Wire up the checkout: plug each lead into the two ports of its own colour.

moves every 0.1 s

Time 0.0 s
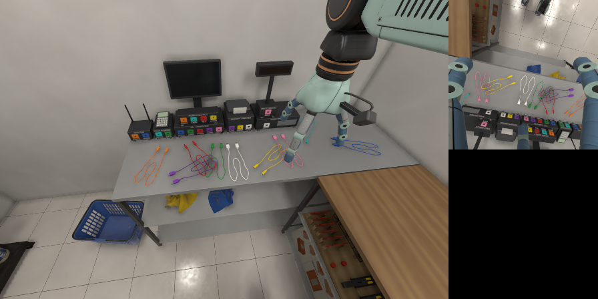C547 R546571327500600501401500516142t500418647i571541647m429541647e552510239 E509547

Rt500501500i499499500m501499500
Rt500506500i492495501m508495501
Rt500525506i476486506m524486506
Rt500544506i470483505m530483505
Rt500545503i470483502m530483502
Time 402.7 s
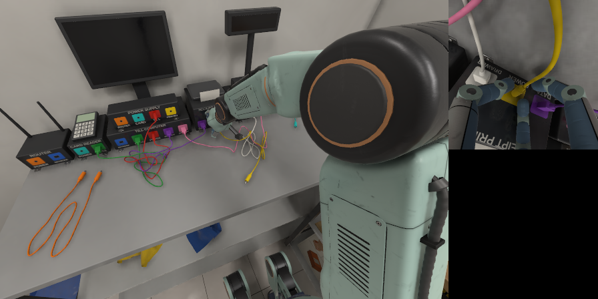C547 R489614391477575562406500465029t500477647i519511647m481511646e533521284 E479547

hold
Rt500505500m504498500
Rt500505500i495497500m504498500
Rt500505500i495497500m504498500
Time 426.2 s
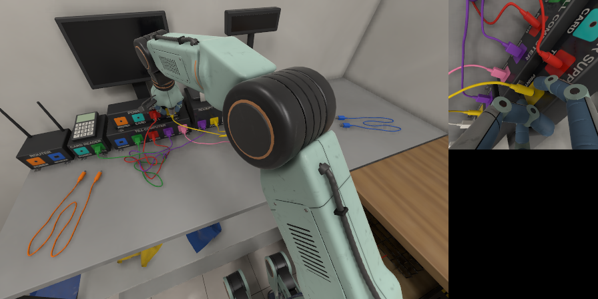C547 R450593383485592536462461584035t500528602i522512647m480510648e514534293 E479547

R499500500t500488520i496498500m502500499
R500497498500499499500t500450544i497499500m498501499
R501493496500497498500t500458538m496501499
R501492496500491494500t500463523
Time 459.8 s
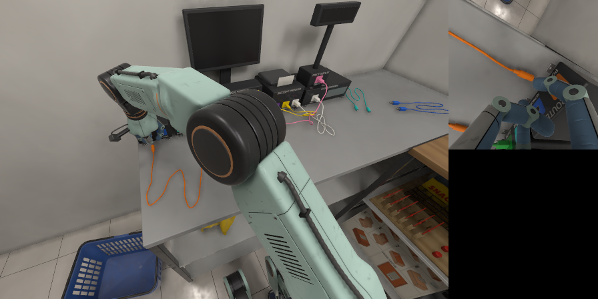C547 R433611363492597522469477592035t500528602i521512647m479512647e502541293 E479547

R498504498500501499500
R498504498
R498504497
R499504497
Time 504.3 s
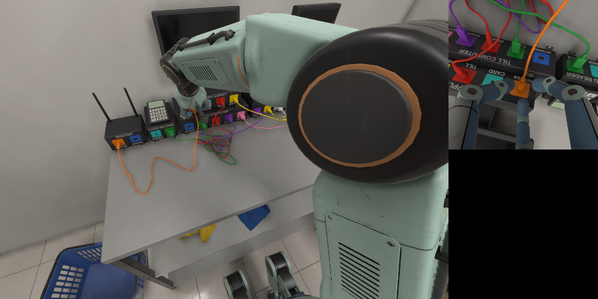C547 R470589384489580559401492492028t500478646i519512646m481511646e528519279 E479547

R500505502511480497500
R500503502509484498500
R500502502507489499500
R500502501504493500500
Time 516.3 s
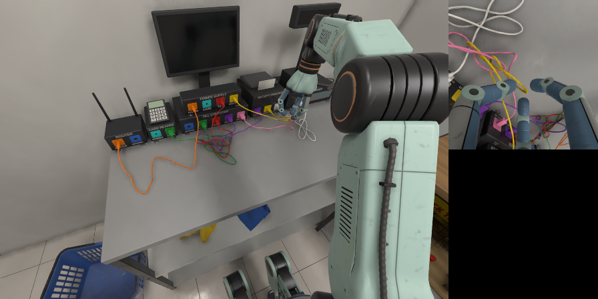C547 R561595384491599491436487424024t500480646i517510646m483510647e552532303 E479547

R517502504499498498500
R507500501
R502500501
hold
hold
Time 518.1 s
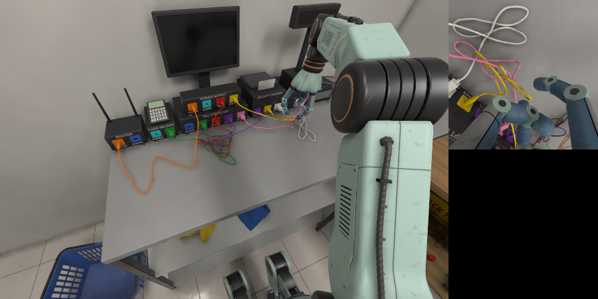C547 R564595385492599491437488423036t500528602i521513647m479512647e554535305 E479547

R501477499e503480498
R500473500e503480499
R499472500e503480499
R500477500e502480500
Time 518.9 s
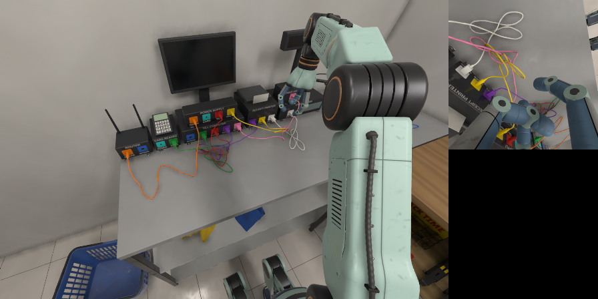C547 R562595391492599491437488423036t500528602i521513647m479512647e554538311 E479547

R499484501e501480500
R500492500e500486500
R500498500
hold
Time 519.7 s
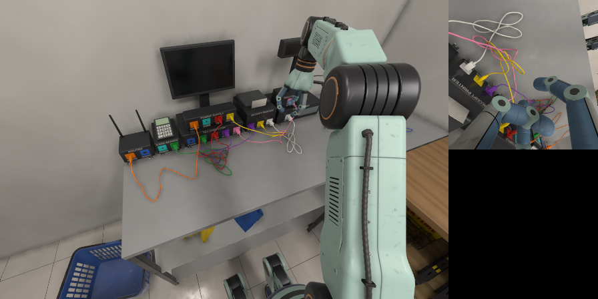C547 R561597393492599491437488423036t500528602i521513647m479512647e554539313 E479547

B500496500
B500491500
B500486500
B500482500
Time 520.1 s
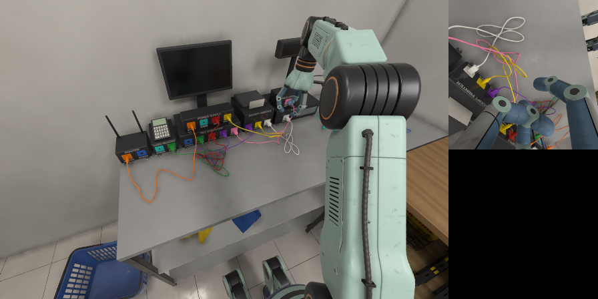C547 R561597393492599491437488423036t500528602i521513647m479512647e553539312 E479547

B500478500
B500474500
B500471500
B500469500
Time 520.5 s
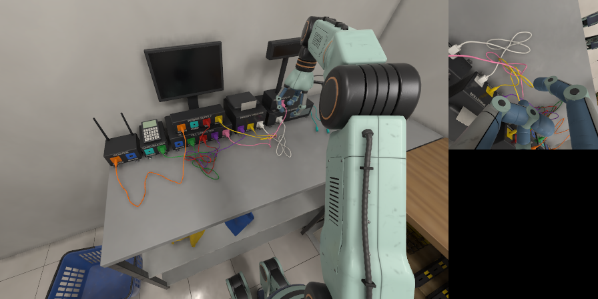C547 R561597393492599491437488423036t500528602i521513647m479512647e552539312 E479547

B500466500
B500464500
B500463501
B500462501
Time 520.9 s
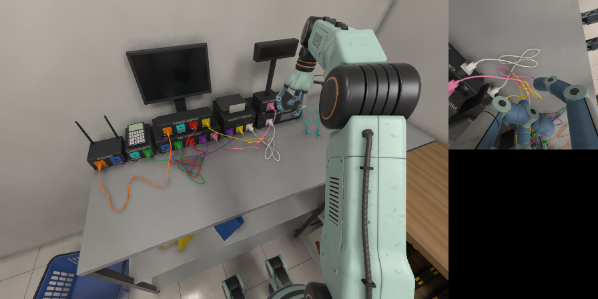C547 R561597393492599491437488423036t500528602i521513647m479512647e552539312 E479547

B500463500
B500464500
B500465500
B500465500
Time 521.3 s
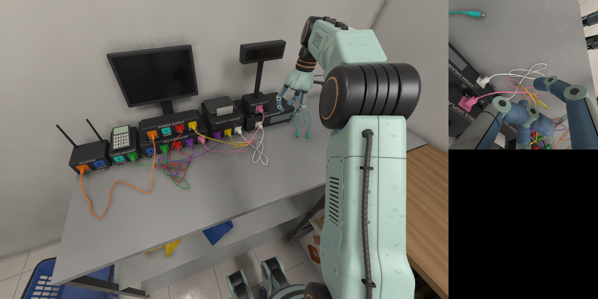C547 R561597393492599491437488423036t500528602i521513647m479512647e552539312 E479547

B500468500
B500471500
B500474500
B500477500
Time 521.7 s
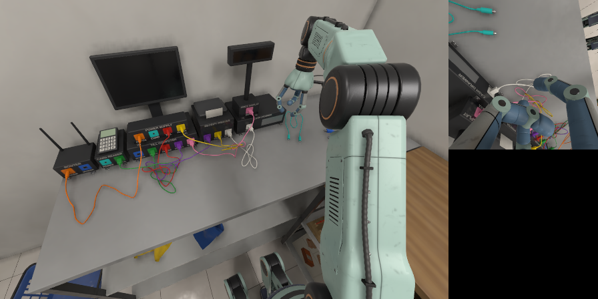C547 R561597393492599491437488423036t500528602i521513647m479512647e552539312 E479547

B500482500
B500486500
B500491500
B500495500
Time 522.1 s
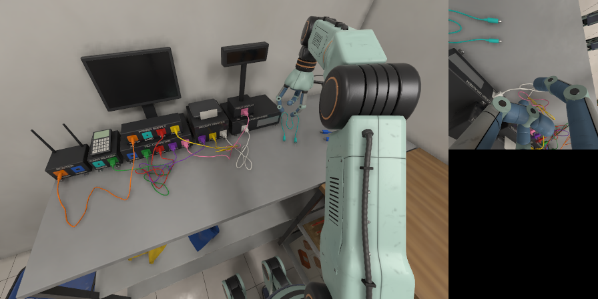C547 R561597393492599491437488423036t500528602i521513647m479512647e553539313 E479547

hold
hold
hold
hold
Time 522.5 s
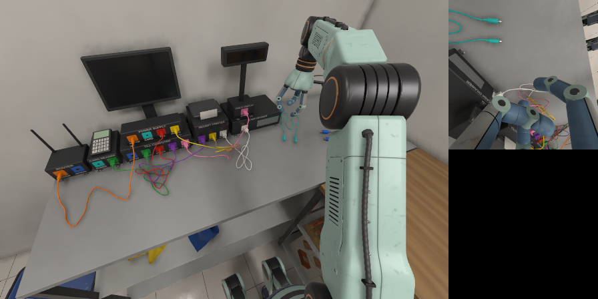C547 R561597393492599491437488423036t500528602i521513647m479512647e554539313 E479547

hold
R502506503500499500500
R503513507500498500500
R507525513500495500500
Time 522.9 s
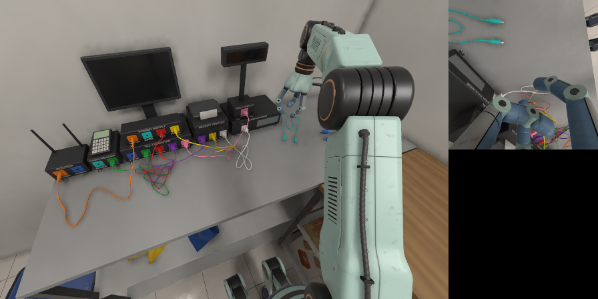C547 R562601395492599491439488422036t500528602i521513647m479512647e554541314 E479547

R509536518500492500500
R511544522501491499500
R512547524501491499500
R513547524501491500500
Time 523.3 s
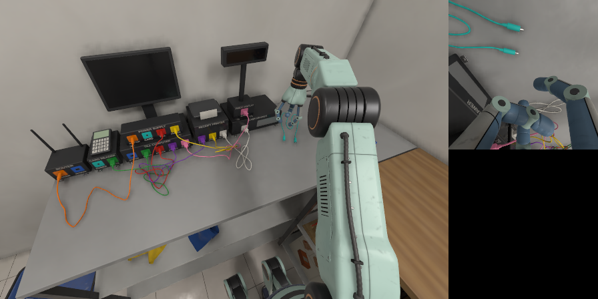C547 R567620404494599490450488414036t500528602i521513647m479512647e557554324 E479547

R512546523501491500500
R509540517501492499500
R505533511501494499500
R503522506501497500500
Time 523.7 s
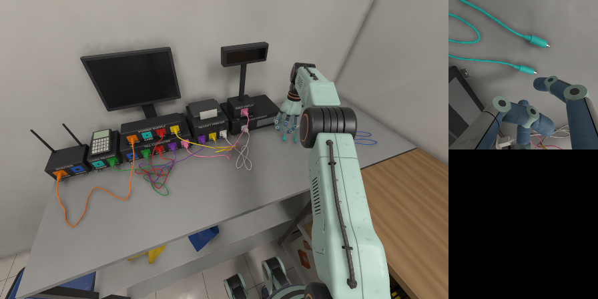C547 R571636411496599490459489409036t500528602i521513647m479512647e560570331 E479547

R501514502
hold
hold
R500500500
hold
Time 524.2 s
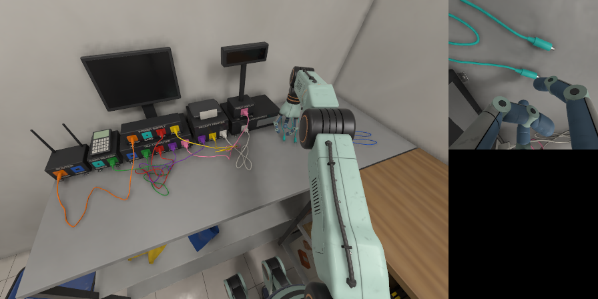C547 R571639411496599490459489409036t500528602i521513647m479512647e560571332 E479547

hold
R501502500
R502504499
R502505499
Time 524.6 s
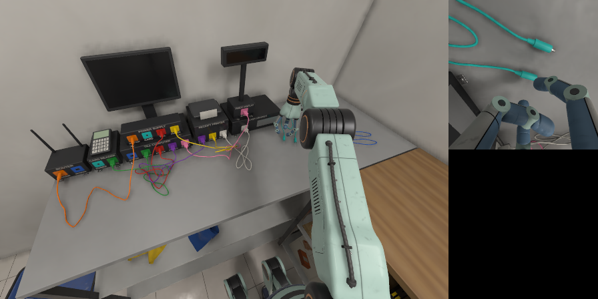C547 R571640411496599490459489409036t500528602i521513647m479512647e560571332 E479547

R502504499
R502504499
R502504499
R502505499
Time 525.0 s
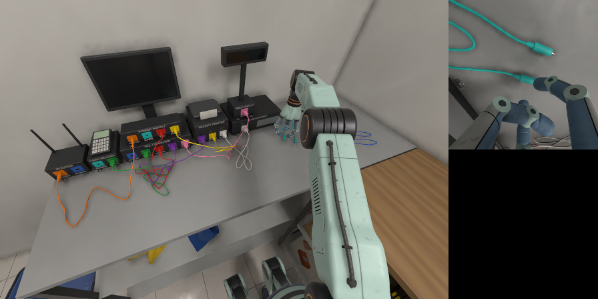C547 R572642411496599490459489409036t500528602i521513647m479512647e560571331 E479547

R502505499
R502505499
R502505499
R502505500
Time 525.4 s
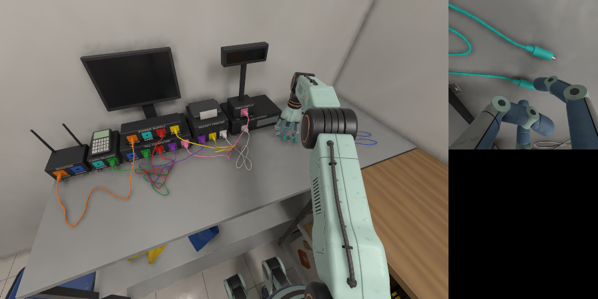C547 R573644410496599490459489409036t500528602i521513647m479512647e561571331 E479547

R501505500
R500505500
R499505500
R500505500
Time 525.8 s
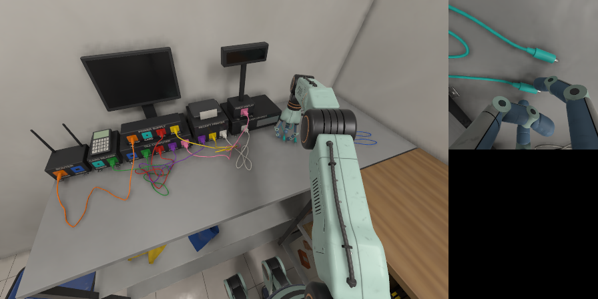C547 R573646410496599490459489409036t500528602i521513647m479512647e561572332 E479547

R500505500
R500504500
R500504500
R500504500
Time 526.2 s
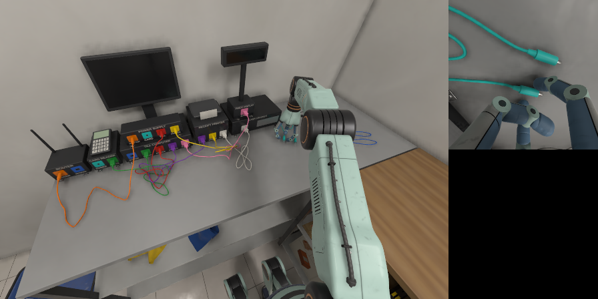C547 R573648410496599490459489409036t500528602i521513646m479512646e561572332 E479547

R500500500
Ri500499501
Rm500500501
hold
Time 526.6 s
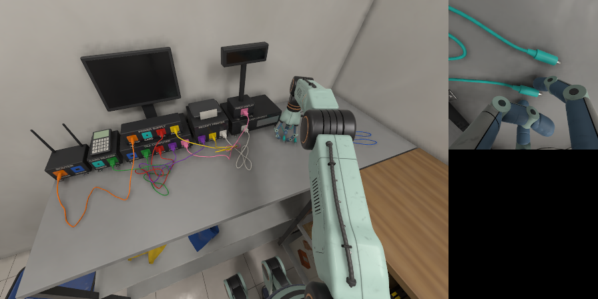C547 R573647410496599490459489409036t500528602i521512647m479512647e561572332 E479547

hold
Ri501500500
Ri501500499m500500499
R500500500
Rm500500498
R500499500m500500499
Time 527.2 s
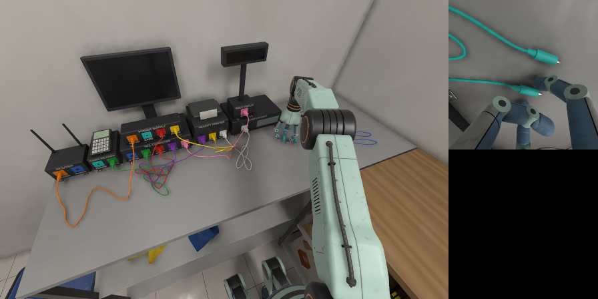C547 R573647410495599490459489409036t500528602i522512646m479512646e561572332 E479547

Rm500500501
hold
Ri499500500m500500501
hold
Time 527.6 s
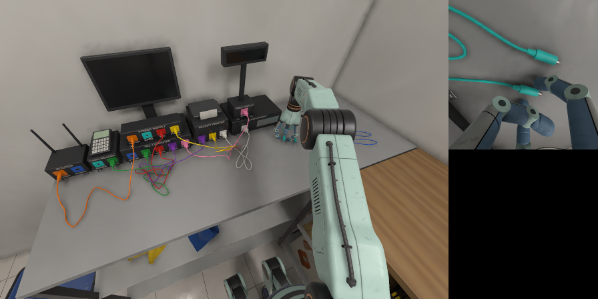C547 R573647410496599490459489409036t500528602i522512646m479512647e561572332 E479547

R497500500
R495500500
R495500501
R497500501
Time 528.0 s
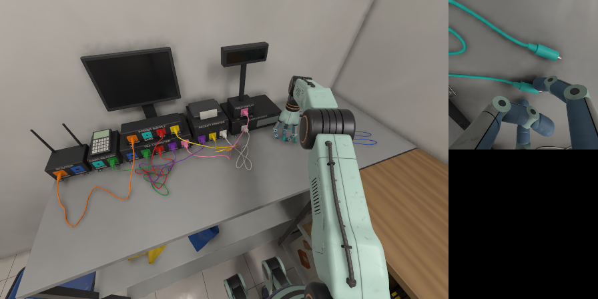C547 R572647410496599490459490409036t500528602i521512646m479512647e560572332 E479547

hold
hold
R503500501
R505500502
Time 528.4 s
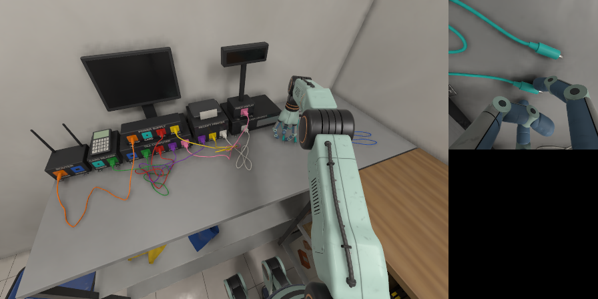C547 R572647411496599490459489409035t500528602i521512646m479512647e560572332 E479547

R506500503
R506500503
hold
hold
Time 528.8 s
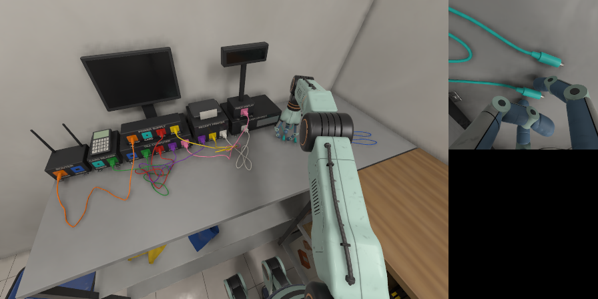C547 R574647411495599490459489409036t500528602i521512646m479512647e561575333 E479547

hold
R500500501500497500500
R500500502500494500500
R499500501500495500500
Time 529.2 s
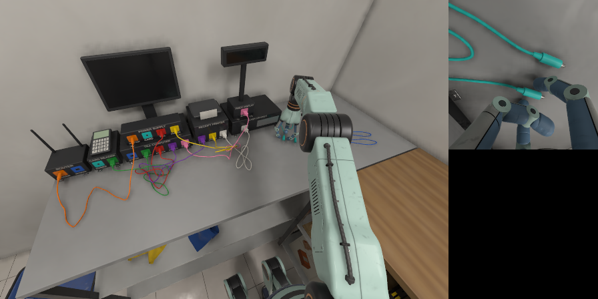C547 R574647412496599490463489408035t500528602i521512646m479512647e561576333 E479547

hold
R500500500
hold
Ri491495501m508495500
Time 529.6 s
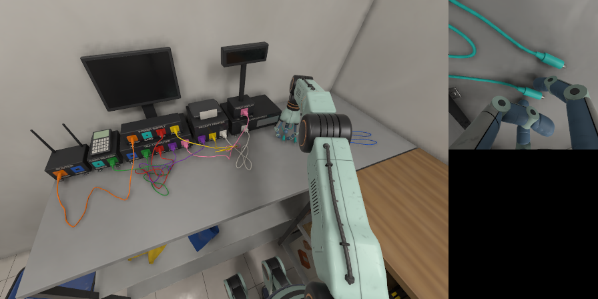C547 R574647412496599490465489407035t500528602i521512646m479512647e561576333 E479547

Ri480489493m520488492
Ri480488492m521488492
Ri483490491m518490491
Ri478490486m522490487
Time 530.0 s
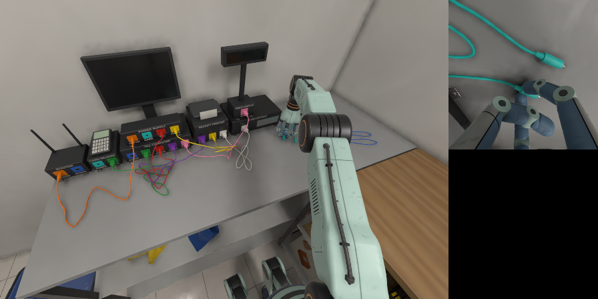C547 R574647412496599490465489407016t500528602i510502644m490502644e561576333 E479547

Ri477492485m522493486
Ri477494486
Ri477497487m522498487
hold
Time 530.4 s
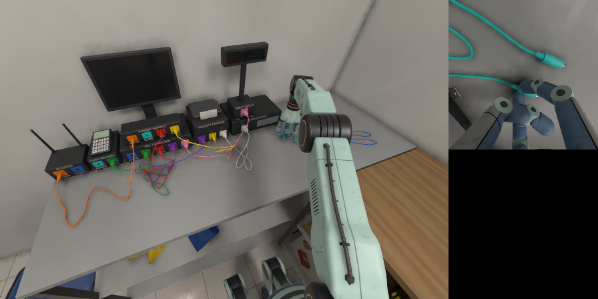C547 R574647412496599490465489407016t500528602i510498644m490498643e561576333 E479547

hold
R500494500500501500500
R499486499500502500500
R495474493500505500500
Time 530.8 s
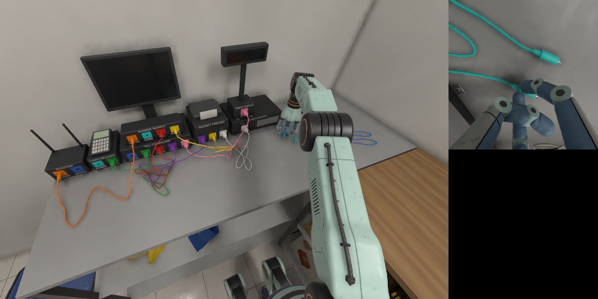C547 R574644412496599490464490407016t500528602i510498644m490498643e561575333 E479547

R489465485500510500500
R482462476500514500500
R476465470500517500500
R469472469499519499500
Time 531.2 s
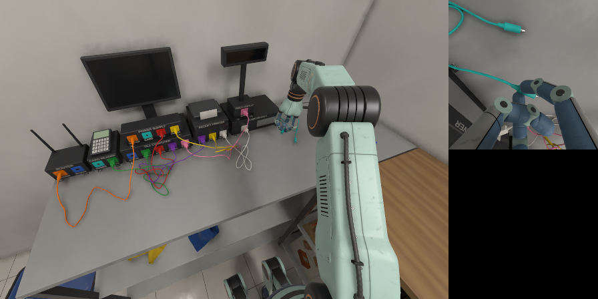C547 R565628401494600492443490418016t500528602i510498644m490498643e556553323 E479547

R462480470499520499500
R456486473499520500500
R453490475500519500500
R452495478500519500500
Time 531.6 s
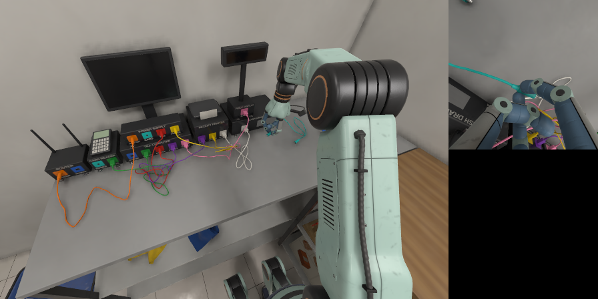C547 R546623390492600494422491438016t500528602i510498644m490498643e547537311 E479547

R451497479499519500500
R450499480499519501500
R450500481500519501500
R451500481500516500500
